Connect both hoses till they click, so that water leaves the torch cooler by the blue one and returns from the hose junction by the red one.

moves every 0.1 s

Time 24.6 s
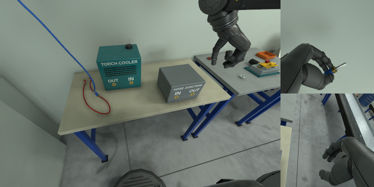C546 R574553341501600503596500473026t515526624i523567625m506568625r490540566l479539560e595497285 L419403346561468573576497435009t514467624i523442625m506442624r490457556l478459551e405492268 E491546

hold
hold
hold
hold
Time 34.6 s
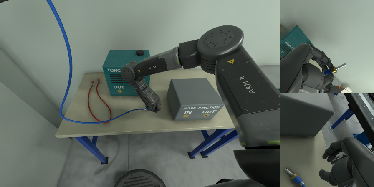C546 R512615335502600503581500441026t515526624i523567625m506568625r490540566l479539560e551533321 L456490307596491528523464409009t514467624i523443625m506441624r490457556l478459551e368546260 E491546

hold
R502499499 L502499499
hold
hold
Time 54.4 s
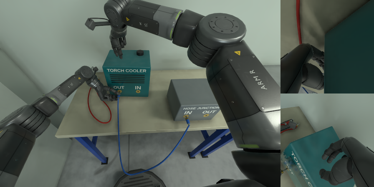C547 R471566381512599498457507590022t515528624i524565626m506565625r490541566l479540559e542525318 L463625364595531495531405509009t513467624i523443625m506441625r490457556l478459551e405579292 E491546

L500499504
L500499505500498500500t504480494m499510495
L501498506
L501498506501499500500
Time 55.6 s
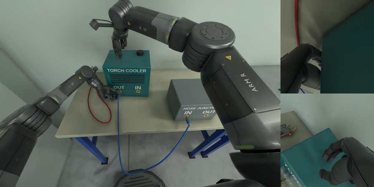C547 R469571388502600497463504593022t515528624i524565626m506565625r490541566l479540559e540530319 L463625366595530497531405509013t512469625i522442625m505440625r490457556l478459551e406579292 E491546

R500519502 L501498492505498501500t500501500i500497500m500497500
R501519498501500501500 L501498489507498501500t500503500i500497500m500497500
R501519497 L501498488507498500500i500498500
R502518497 L502499490505498500500t501501499i500498500r500502504l500501503
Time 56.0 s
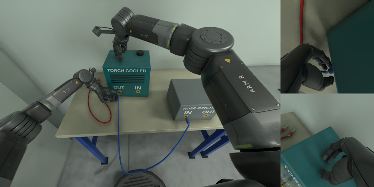C546 R469575390499600500463500593021t515529624i524565625m506565625r490541566l479540559e542533321 L463625362595531503531405501019t512472625i523439625m505437625r490457556l478459551e399582288 E491546

L501500493504498500500t502499499i501498500r500501504
R501518499t501503500i499497500m500498500r500500499 L501500497t502499500r500501503
Rt501511498i499494499m500495499r500500497l500500498 Lm501499501r500500502l500500502
Rt502518495i499491498m500492497 Lr500500502
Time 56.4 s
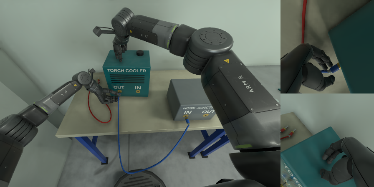C546 R469575390499600499463500593015t515532623i523565625m506561624r490541564l479540558e542533321 L463625362595531505531405499019t514471624i523437625m506437625r490458560l478460554e396583285 E491546

Rr500500497l500500497 L501500500m501498501r500500502l501502503
Rt501505498i499494499m500499499r500500497 Li500499501r500500502l501502503
Rt499485504i501504502m500508503r500500502l500500502 Lt501497500i500500501m500502500r500501505l501501504
Rr500500502l500500502 Lt501494500i500504501m500506500
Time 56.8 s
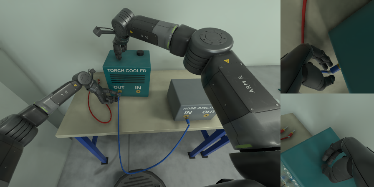C546 R469576390499600500463499593009t516537622i523562624m506561624r490540564l479540558e542533320 L463625361595531505531405499018t515469625i524436626m507437626r490459565l479461558e396583285 E491546

Ri501505502 Li500506500r500501503
Rt499491502i501505502r500500502l500500501 Lt500495500i500507500m500506500
Rt499492502i501504502m500503501 Lt500499500i500507499m499507499
Rt498491503m500504502 Li500502499m499508498
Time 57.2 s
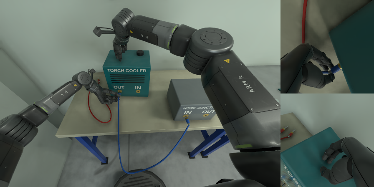C546 R469575390499600500463499593015t516534623i523563625m506563624r490540566l479540559e542533321 L463625361595531505531405499010t515467625i524443626m507440627r490460566l479461559e396583285 E491546

Rt498490503 Lt501490497i499507498m499507497r500500499
Rt498489503i501505503m501504502 Lt503470488i497515494m499515492r500500497l500499498
Rt498488502i501505502 Lt506455475i495524489m498523486l501500497
Rt498487502i501506502 Lt507452469i494526486m498525484r500500497l501500497
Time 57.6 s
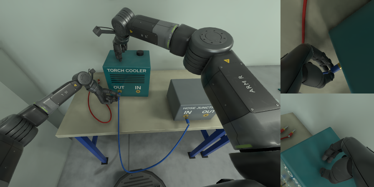C546 R469575390499600500463500593019t515531624i524564626m507565625r490540566l479540559e542533321 L463625361595531505531405499006t516464624i524443626m507443626r490460564l479461557e396583285 E491546

R502519497 Lr500500497l501500498
R502520497t498490501i501506501 L501500505t507454470r500500497l500500498
R502522497t498490501m500502501 L500500510i494528486m498525485r500500497l500500498
L500500513r500500497l500500498
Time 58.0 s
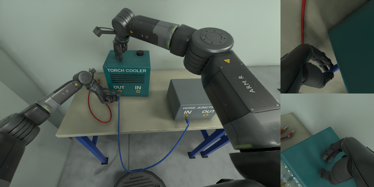C546 R469575391499600501463499593022t515529624i524565626m507567626r490540566l479540559e542533322 L463625363595531504531405499005t515462624i524442626m506442626r490460560l479461554e397583287 E491546

L500499515t507454470l500499498
Rt499490502m500499501 L500499514m498526484r500499498l500499498
R500523500496500498500 L500499513
Rm500498500
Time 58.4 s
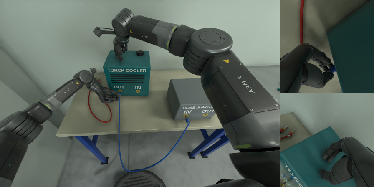C546 R469575391499600501464499593024t515528624i524566626m507568626r490540566l479540559e542533322 L463625364595531503531405500005t514462624i524442626m506442626r491459558l479460552e399582289 E491546

Ri501503500m500497500 Lr499499498l500499499
Rt499491501i501502500
Rm500497500 L499498512
L498497512r500498499l500499499
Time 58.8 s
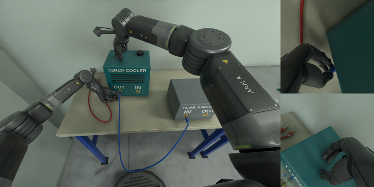C546 R469575391499600500464500593023t514528624i524566625m507565625r490540566l479540559e541533322 L463625365595531504531405500005t515462624i524442626m506442626r490458556l478459551e399582289 E491546

Rt500491502i501501501 L498497513
Rt500492502m499499501 L499499511
Rt500493502 L499499510
Ri501502501 L499498510
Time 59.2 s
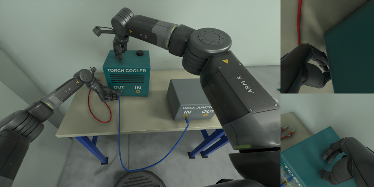C546 R469575391499600499464501593022t514528625i524566626m506564625r490540566l479540559e541533322 L463625366595531504531405500005t515462624i524442626m506442626r490457556l478458551e400582290 E491546

Rt500493501 L499498510
hold
Rt500493501i500501500
Rm501501500
Rt501494501
Ri501500500
Rt501494502m500502501
Ri500499501 L499498511
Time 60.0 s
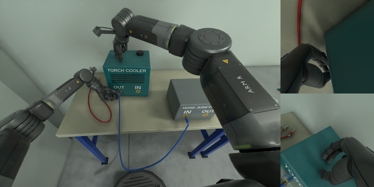C546 R469575391499600499464500593022t515528624i524566625m507564625r490540566l479540559e541533322 L463625366595531503531405500005t515462624i524442626m506442626r490457556l478458551e400582290 E491546

L499498513
Ri500498500 L499498513
R501523500t502493501i500498500m500502500
L499498507
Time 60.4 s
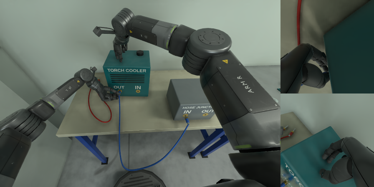C546 R469575391499600499464500593021t514529625i524567626m506565625r490540566l479540559e541533322 L463625367595531503531405500005t514462624i524442626m506442626r490457556l478458551e401581291 E491546

Ri500497500 L499498501
L499498498
Ri500498500 L499499495
Rt502496501 L499499495
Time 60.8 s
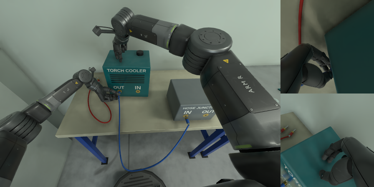C546 R468575390499600499464501593023t514526625i524564625m506565625r490540566l479540559e541533321 L462624364595531505531405499005t515462624i525441627m507442626r490457556l478458551e398582287 E491546

hold
Rt502498501i499500500
Ri499501500m500500501
R502522497t502497501i499503500m500502501 Li493528487
R502519497 L500500498t505463479i494523489m498520488r500501502l500501501
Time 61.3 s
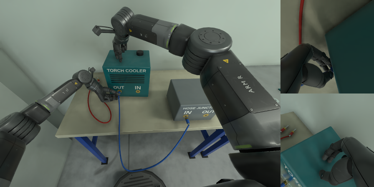C546 R468575390499600498463501593023t515526625i523564625m506566625r490540566l479540559e541533320 L462624364595531505531405499005t515462624i525441627m507442626r490457556l478458551e398582287 E491546

R502515497t503497501i500504500m500502501 L500500500t502486494i497508495m499506495r500501504l501502505
R502511498 Lt500506500i498495499m499495499r500502508l501502507
R501507498i500503501m500502501 L497498500t500509501i497493499m499494499r500501505l501501504
R501501498i500503501 L492497499t500510501i499494500m500495499l500500502
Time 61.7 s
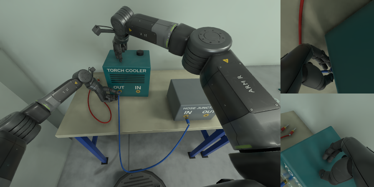C547 R469575389501600498463503593025t516526625i523566625m506567625r490540566l479540559e541533320 L462624364595531505531405499017t515468624i524436625m506436625r490459563l479460557e398582287 E491546

R501495497 L487495498t500506501i499497500m500497499r500500502l500500502
R501488498t500499500 L478492497t500502500m500499500
R502480498t498502499i501500500m500499500 L471488496t500499500i500501500m500501500r500500502
R506476496500501500500t498503499i501498500 L476481494500499500500t500499500l500500501
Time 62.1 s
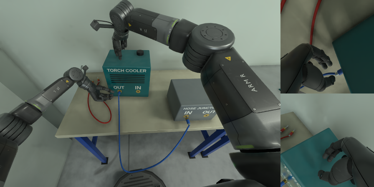C547 R469570388501600497464503593028t516525625i524568626m506568626r490540566l479540559e541530319 L452620363595531505531405500022t515472624i523435625m506435625r490459565l478460559e394580284 E491546

R512476494500502500500i500498500 L490474491500499501500r500501501
R525483490500505501500 L513472482501499502500r500501501
R538491487499508502500 L533473474501498502500l501501501
R547500484499510502500 L547481469
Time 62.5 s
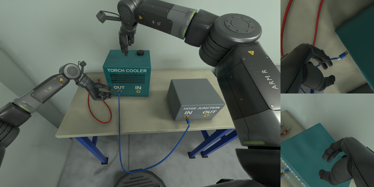C547 R478564385500600497470503595025t515526625i523567626m506567626r490540566l479540559e552526318 L457611357594533508533406499021t515471625i524435625m506435625r490460566l478461559e388576280 E491546

R550505483499510501500 L552488469500498501500
R550510483498509501500 L553495469
R549512483498508501500 L553498470500499499500e509503507
R549514483498508500500 L553501470
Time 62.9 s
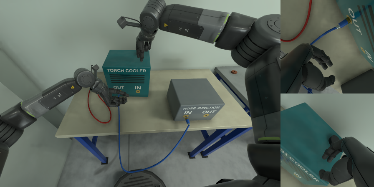C547 R501569378497600496485504599025t515526625i523567626m506567626r490540566l479540559e573525316 L481608343594533510534406500021t515471625i524435625m506435625r490460566l479461560e389577282 E491546

R549515484498508500500 L553502471501499499500
R549514484498508500500 L553504470501499499500
R549514484498508499500 L553507470500499498500
R549513485499508498500e536505481 L551509471500499497500
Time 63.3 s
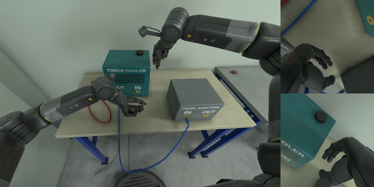C547 R521575371497600494496506600025t515526625i523567626m506567626r490540566l479540559e590528309 L503610331594531512532405500021t515471625i524435625m506435625r490460566l479461560e397581287 E491546

R549512486499508498500e535505479 L552510471500499497500
R549511486498509498500e532507479 L551513471500499497500
R549512487498511498500e529508479 L551514471500499495500
R545515489498512497500 L550518474500499494500
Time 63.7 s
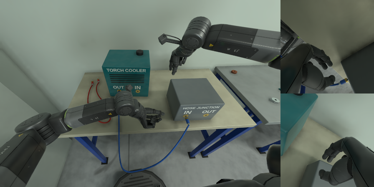C547 R542580366498600493511508599025t515526625i523567626m506567626r490540566l479540559e604531300 L525615319596526513526403500021t515471625i524435625m506435625r490460566l479461560e411589290 E491546

R539517491498512496500 L550519476500500492500
R531520492498511496500 L545518483500500491500
R523523495499510496500 L541515490500499491500
R513521497499507497500 L532511496500499492500
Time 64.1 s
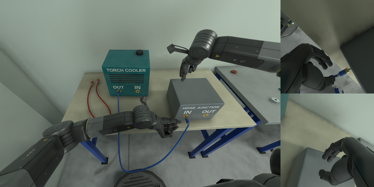C547 R555589364502600490527509596025t515526625i523567626m506567626r490540566l479540559e610535296 L544622313598514514514401501021t515471625i524435625m506435625r490460566l479461560e425599289 E491546

R504518498500503498500 L523506500500500494500
R500510499 L511502501500500497500
hold
R499499499
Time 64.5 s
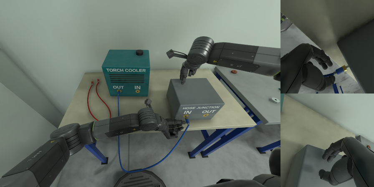C547 R555593363503600491528508596025t515526625i523567626m506567626r490540566l479540559e610537296 L549623313599510514510401501021t515471625i524435625m506435625r490460566l479461560e430602288 E491546

hold
L499499500
hold
R498499499
hold
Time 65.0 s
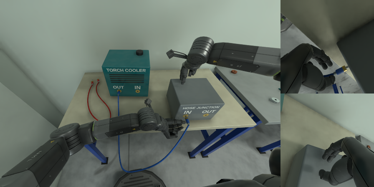C547 R555593364503600491528508596025t515526625i523567626m506567626r490540566l479540559e610537296 L549623314599510514510401501021t515471625i524435625m506435625r490460566l479461560e430602288 E491546

R497499498
hold
hold
hold
R500500499 L503500499
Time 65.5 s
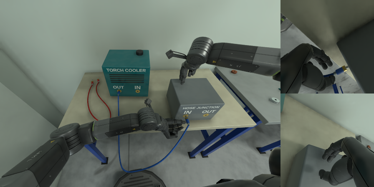C547 R555593363503600491528508596025t515526625i523567626m506567626r490540566l479540559e610537296 L549623314599510514510401501021t515471625i524435625m506435625r490460566l479461560e430602288 E491546

R500503499 L507500499
R500507500 L511501499
R500510500 L513501500
R499515500 L513501500
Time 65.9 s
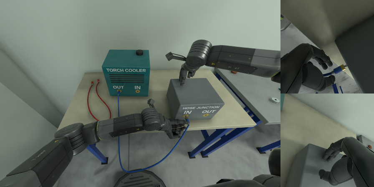C547 R555597364503600490528508596025t515526625i523566626m506567626r490540566l479540559e610538297 L553624314599510514510401501021t515471625i524435625m506435625r490460566l479461560e434602288 E491546

R499518499 L511500500501500500500
R499519497i501503501 L508501500
R499518495497500499500i501505502 L506501502
Ri502506502
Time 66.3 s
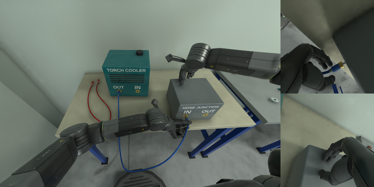C546 R555597366502600494529505596022t515527624i523563624m506565625r490540566l479540559e610539298 L557625315599510514510401500021t515471625i524435625m506435625r490460566l479461560e438602289 E491546

Ri502507502m500502501 L501499502
Ri502508503
Rt499500500 Ll500500499
Rt499500500i502509503m500502502
Ri503510504m500503502
Ri503511504 L499500502l500499500
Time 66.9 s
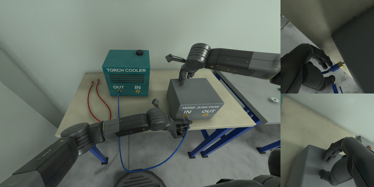C546 R555597366502600495529504596022t515527624i523563624m506566625r490540566l479540559e610539298 L558625315599510514510401500021t515471625i524435625m506435625r490460566l479461559e439602289 E491546

R498518496 L498500503
Ri503512503 L498500504
Ri503513503
hold
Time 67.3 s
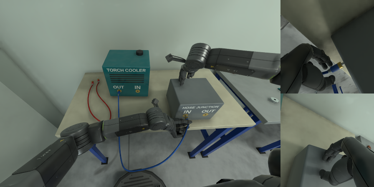C546 R555597366502600495529504596023t515527624i523563625m506566626r490540566l479540559e610539298 L557625316599510514510401500021t515471625i524435625m506435625r490460566l479460559e438602290 E491546

Ri503514503 Ll500501501
Ri504515503 Lt500496500i500504500m500503500
Rm500503501 Lt500495500i500505500m500504500
Ri504516503 Lt500495500i500505500m500504500
Ri504517503 Lt500495500i500501500m500504501
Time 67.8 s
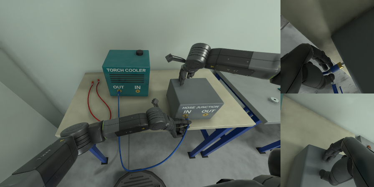C546 R555597366502600495529504596023t515527624i523563625m506567626r490540566l479540559e610539298 L557625316599510514510401500012t515466625i524439626m506439625r490460566l478461560e438602290 E491546

Ri504517502 Lt500495500m500504501
Ri504518502 Lt500495500m500505500
Ri504518502 Lm500506500
Ri504518503m500502501 Lt500500499m500506499
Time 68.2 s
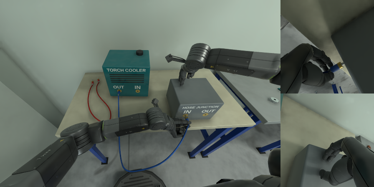C546 R555597366503600495529504596024t515527624i524565624m506568625r490540566l479540559e610539298 L557625316599510514510401500007t515463625i524438626m506444626r490460566l478461560e438602290 E491546

Ri504519503m500501501 Lt501485495i499509498m499507497l501500499
Lt504467485i497518494m499515491r500500497l501500497
Ri504519503 Lt505463481i497520492m499517489
Lt505463480r500500497l501500497
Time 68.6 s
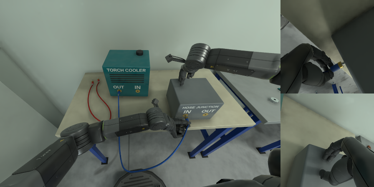C546 R555597366503600495529504596025t515527624i524565624m506568625r490540566l479540559e610539298 L557625316599510514510401500002t515460624i525440626m506447625r490460563l479461557e439602290 E491546

Ri504519503 L499500504t505459476i495523490m497519488r500500497l501500497
Ri504520503 L499500508t507456472i494525488m499519488e500493504
Rm501500501 L498500513t507454469i492526487m500519487r500500497l500500498e499489507
L498500516m499519487r500500497l500500498e499488509
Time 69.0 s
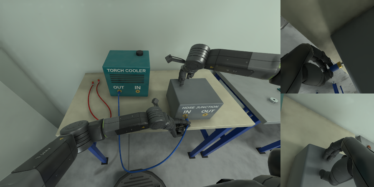C546 R555598366503600495529504596025t515527624i524566625m506568625r490540566l479540559e610539299 L557625317599510513510401501000t515460624i524440626m506450623r490460560l479461555e438600292 E491546

Ri503519503m500499501 L497501517i495527487l500500498e499490508
L497500517r500499498l500499498
Ri503516503m500499500
Rm500499500
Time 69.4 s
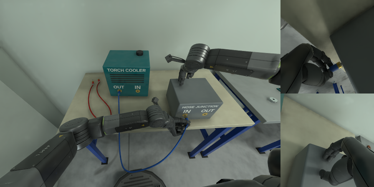C546 R555597367502600495529504596025t515527624i524567626m507567626r490540566l479540559e610539300 L558625318599510512510401501000t514459624i524440626m505450623r491460558l479460552e438598295 E491546

Lr499499499l500499499
Rm500499499
hold
L497499515r500499499l500499499
Ri503517502 L497498515
L497498516
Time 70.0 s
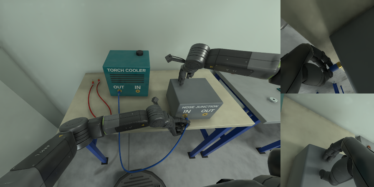C546 R555597367502600495529504596024t515527624i523566626m507566625r490540566l479540559e610539300 L557624318599510512510401501000t514459624i524439626m505450623r490458556l478458551e438598295 E491546

Ri504518501 L497499516
L498499514
L498499512
L498499512
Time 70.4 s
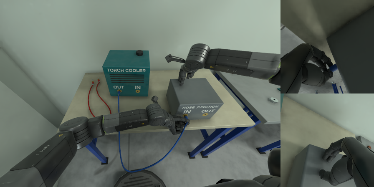C546 R555598366502600495529504596024t515527624i523565624m507566625r490540566l479540559e610539299 L557624320599510513510401501000t514459624i524439626m505450623r490458556l478458551e438597294 E491546

Ri504520503m499501500 L498499512
L498499512e499494504
L498499513e499492505
Ri504519503 Le499494504
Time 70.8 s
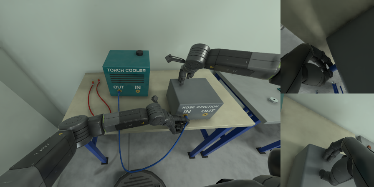C546 R555597366502600495529504596025t515527624i524567624m506567625r490540566l479540559e610539299 L557624320599510513510401501000t514459624i524439626m505450623r490458556l478458551e438596296 E491546

hold
hold
Ri504518503 L497499515
L497499517
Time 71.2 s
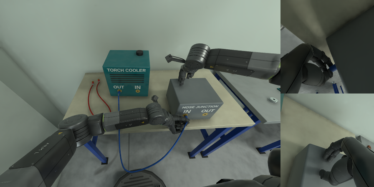C546 R555597366502600495529504596025t515527624i524567625m506567625r490540566l479540559e610539300 L557624321599510512510401501000t514459624i524439626m505450623r490458556l478458551e438595296 E491546

Ri504517503
L497499516
Ri503515503 L498499510
L498499504
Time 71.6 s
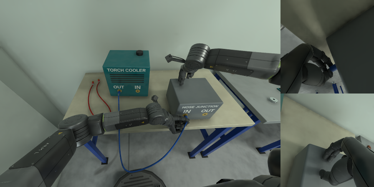C546 R555597367502600495529504596024t515527624i524566625m506567625r490540566l479540559e610539300 L557624320599510513510401501000t514459624i524439626m505450623r490458556l478458551e438595296 E491546

L498499500
L498499497
L498499497
Ri504521503
